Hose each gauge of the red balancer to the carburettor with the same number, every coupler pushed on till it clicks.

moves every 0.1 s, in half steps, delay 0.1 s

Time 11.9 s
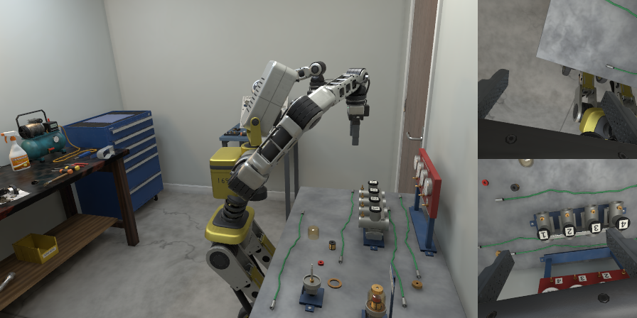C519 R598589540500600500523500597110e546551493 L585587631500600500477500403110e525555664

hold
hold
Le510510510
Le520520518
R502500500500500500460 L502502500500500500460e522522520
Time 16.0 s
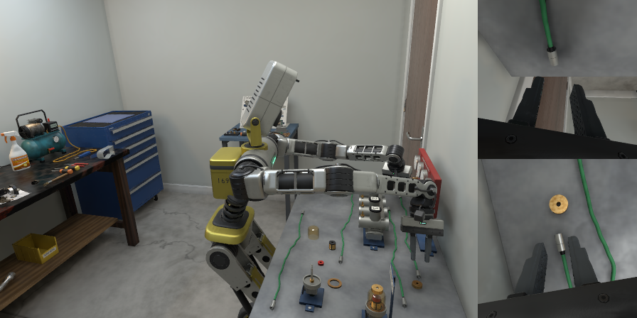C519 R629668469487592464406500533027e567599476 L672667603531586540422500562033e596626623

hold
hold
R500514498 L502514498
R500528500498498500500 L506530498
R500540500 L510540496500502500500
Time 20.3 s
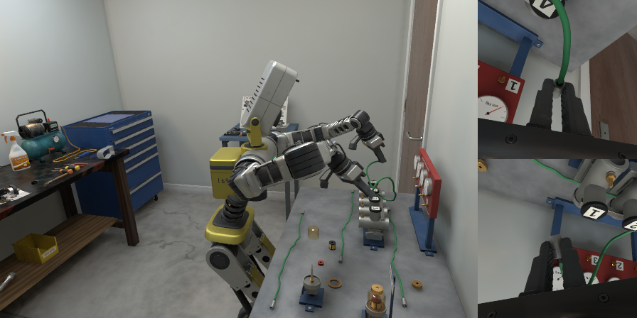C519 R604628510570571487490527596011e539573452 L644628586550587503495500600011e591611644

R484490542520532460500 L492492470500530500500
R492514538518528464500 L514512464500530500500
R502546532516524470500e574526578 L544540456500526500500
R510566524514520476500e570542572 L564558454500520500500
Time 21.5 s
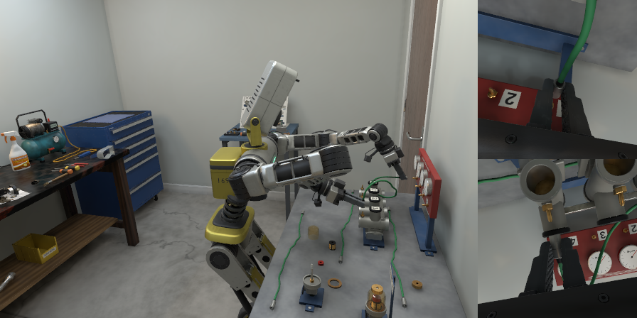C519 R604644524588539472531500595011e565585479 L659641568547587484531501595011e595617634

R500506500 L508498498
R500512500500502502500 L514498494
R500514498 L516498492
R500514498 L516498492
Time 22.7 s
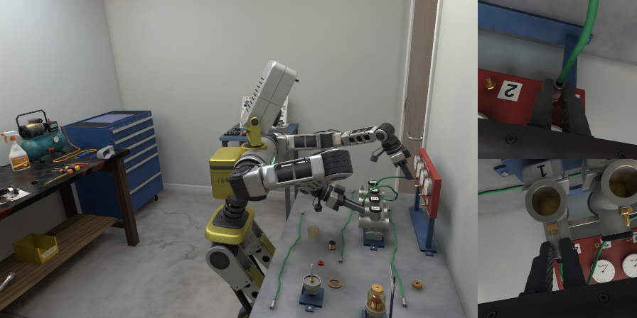C519 R604650524587539471532500595011e567588481 L665641566547587484532500595011e597615629

R500516500502498506500 L518498494498500494500
R500524500 L524498492
R500532500502500508500 L530498490496500492500
R500540500502500512500 L538498488
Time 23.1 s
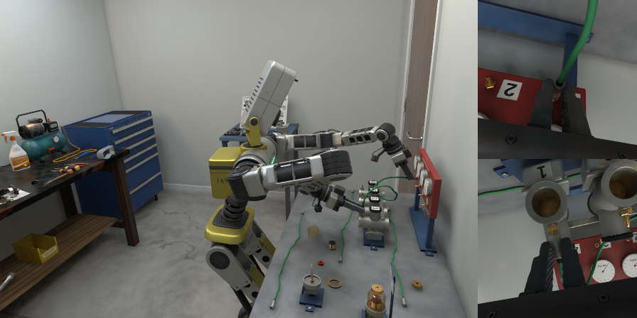C519 R604650524588538471532500595011e567589480 L666641566547587484532500595011e597615628

R500544500 L540498488496498490500
R500542500 L540500488496498488500
R500540500 L534498490
R500538500 L532498490
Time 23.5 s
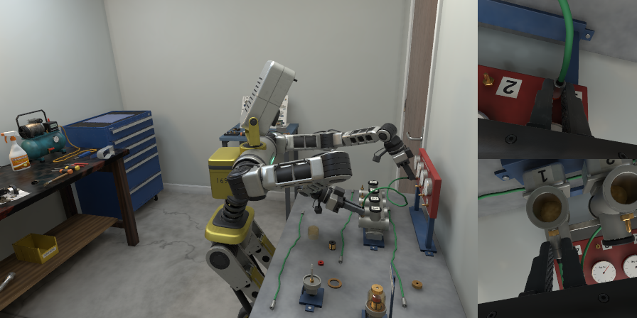C519 R604652524588537470532500595011e567591481 L667641566547587484532500595012e597615626

R500526500502498512500 L520498494496500494500
R500512500502498510500e496490498 L508498498498500496500
R500500500502498508500 L498498502498500498500
R500490500500498504500 L490498504500500500500
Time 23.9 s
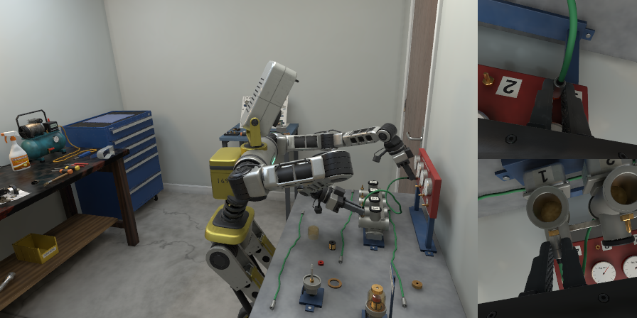C519 R604652523587539471532500595011e567590481 L667641565548587484532500595011e597615627

L488498504
R500488500
L488498506
hold
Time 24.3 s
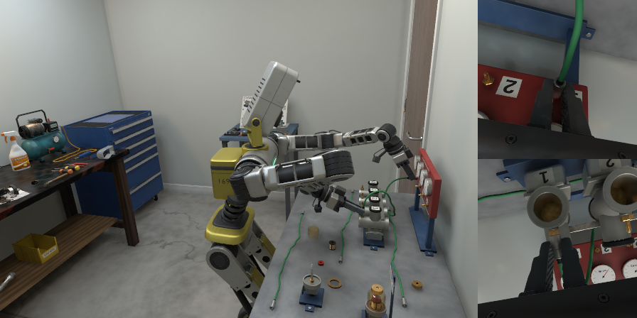C519 R604652523586541471531501595011e567589480 L667641565548586484532500595011e597616628

L488498504
R496498502500500500500 L496496502500500500500
hold
R496498502
hold
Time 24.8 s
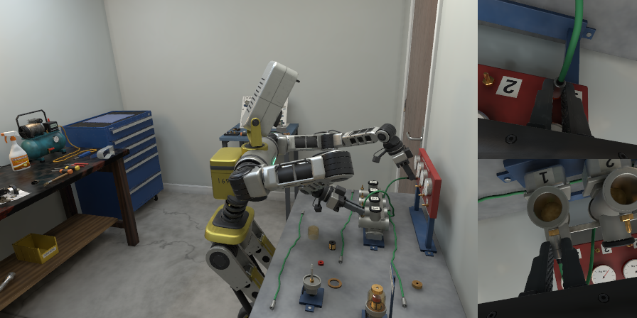C519 R604652523586542471531501595011e566589480 L667641565549586483532500595011e597616628

R498498500 L498498500
hold
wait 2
R498498500500500500515 L498498502500500500515
hold
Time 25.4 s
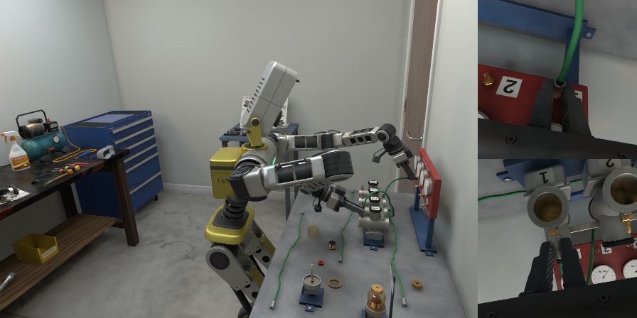C519 R604652523586542472531501595011e566589480 L667641565549586484532500595011e597616628

hold
hold
R498502502
R488492506500500496500 L492496502500500502500
R474478508 L482490506
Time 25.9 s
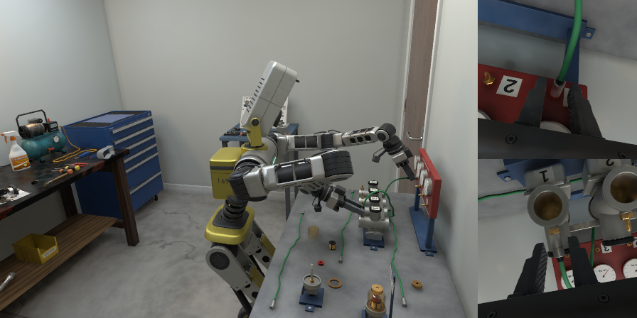C519 R604651524586542471531501595026e566589480 L667641566549586484532500595026e597616628

R464470510502500506500 L480484508500500502500
R458466510504500518500 L482480508
R468466506508502526500 L482478508
R480468502510502528500e474470464 L478478510
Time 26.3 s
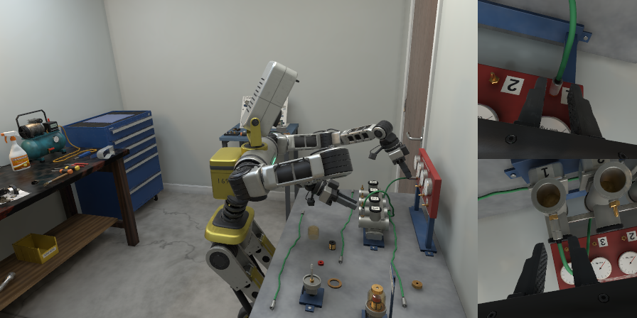C519 R596645526584546472531500595026e565586479 L663638567547586483532500595026e596615630

R488472500510500530500 L472476512
R490472500510500530500 L468476516
R492472498510500530500 L466476518
R492470498510500530500 L466478518
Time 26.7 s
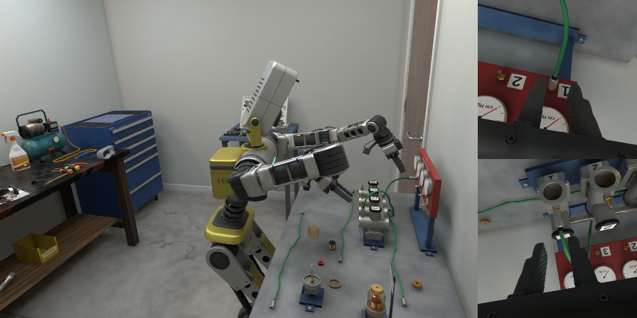C519 R593639526572565476532500595026e559581471 L657633570548586484532500595026e595613635

R490472498510500530500 L468482516
R490472500510500530500 L474486514
R494478500508500524500 L480488510
R496484500506500516500 L484492508
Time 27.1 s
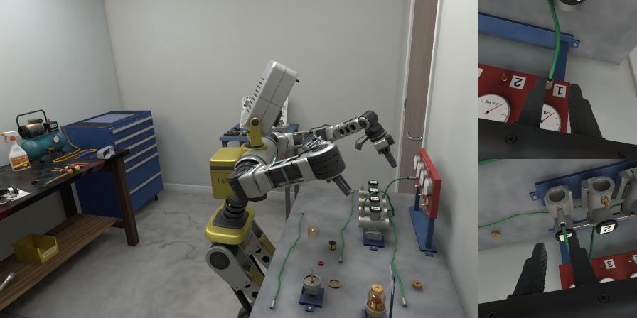C519 R591632526555582482531501595026e555579464 L650628573548586483532500595026e593612640

R496490500504500510500
L498500502
hold
L500500500
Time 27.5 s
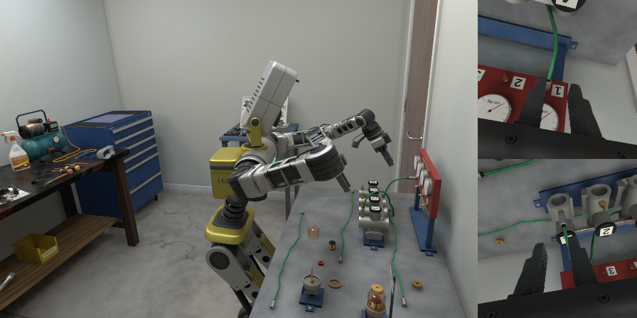C519 R590630526547587484531500595026e554579463 L648627574547586484532500595026e593612641

hold
R500494500e498488500 L500494500
R500482500e496476500 L500482500e500480498
R500468500e498466500 L500468500e500466498
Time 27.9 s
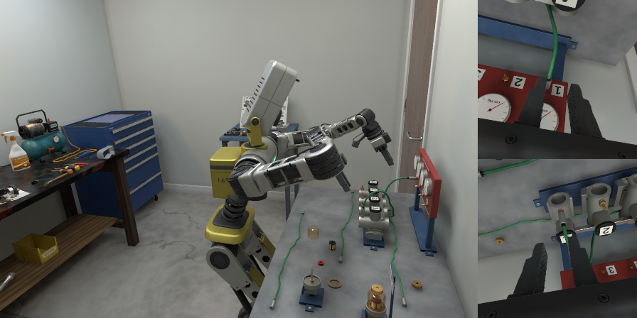C519 R590629526548586484531500595026e554578463 L648626574547587484532500595026e593611641

R500458498e500460500 L500456500e502458498
R500448498e498452500 L500446500e502450496
R500450500e498454500 L500450500e502452496
R500456500e500458500 L500458500e502456498
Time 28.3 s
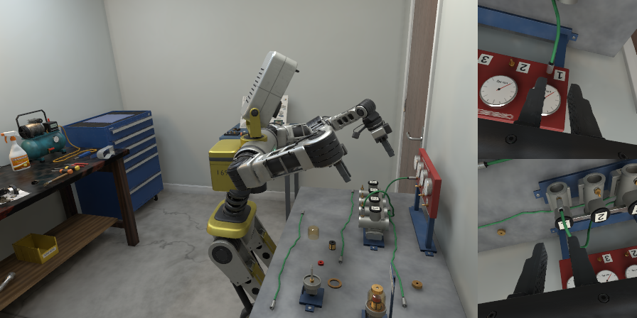C519 R590619525548586484531500595026e553569463 L648616574547586484532500595026e593603641

R500458500e500458500 L500458500e500458498
R500458500e500458500 L500458500e500458498
R500460500e500458500 L500460500e500458500
R500460500e500458500 L500460500e500458500
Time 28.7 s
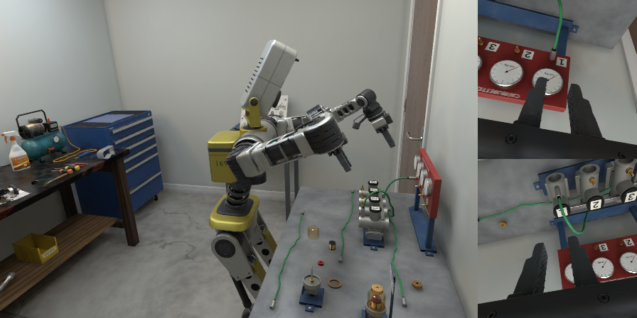C519 R590609525548586484531500595026e553560463 L648606574547587484532500595026e593593641

R500460500e500458500 L500460500e500458500
R500460500e502460500 L500460500e500458500
R500460500e502458500 L500460500e500458500
R500464500e502460502 L500466500e500460500
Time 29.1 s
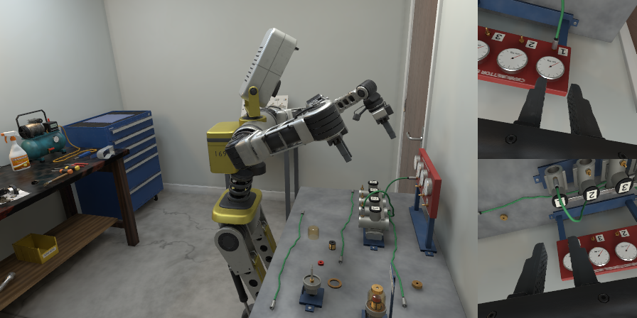C519 R590600525548586484531500595026e553551463 L648597574547587484532500595026e593584641

R500476500e502470502 L500476500e500470502
hold
hold
hold
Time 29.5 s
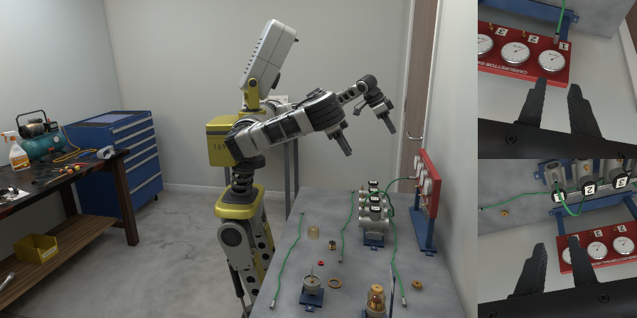C519 R590596525548586484531500595026e553545463 L648594574547587484532500595026e593578641

hold
hold
R498508494496492506500 L496508512500490500500
R494520484494480514500 L490520526500478500500
